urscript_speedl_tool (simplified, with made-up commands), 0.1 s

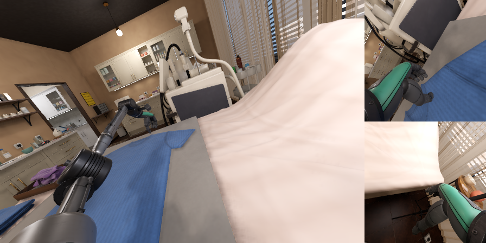R 313 179 -122, 0 100 0, 72 0 69, 96, tips 15 -12 123, 21 106 124, 4 106 125, -13 107 122, -28 104 102. L -278 206 692, -19 98 10, -36 3 -93, 45, tips 15 -17 124, 21 -77 125, 4 -77 125, -12 -78 122, -28 -80 109. Base. Head 50 0. Camera 1052, -12 31 94, 93 36 0

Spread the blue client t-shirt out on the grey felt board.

right: speedl(in_tool([0.000, 0.000, 0.000, 0.00, 0.00, 0.00]), a=5)
right: rq_move(0)
right: set_thumb([0.000, 0.000, 0.000])
right: set_index([0.000, 0.000, 0.000])
right: set_middle([0.000, 0.000, 0.000])
right: set_ring([0.000, 0.000, 0.000])
right: set_little([0.000, 0.000, 0.000])
left: speedl(in_tool([0.000, 0.000, 0.000, 0.00, 0.00, 0.00]), a=5)
left: rq_move(136)
left: set_thumb([0.000, 0.000, 0.000])
left: set_index([0.000, 0.000, 0.000])
left: set_middle([0.000, 0.000, 0.000])
left: set_ring([0.000, 0.000, 0.000])
left: set_little([0.000, 0.000, 0.000])
set_base([0.000, 0.000, 0.00])
set_head([0.00, 0.00])
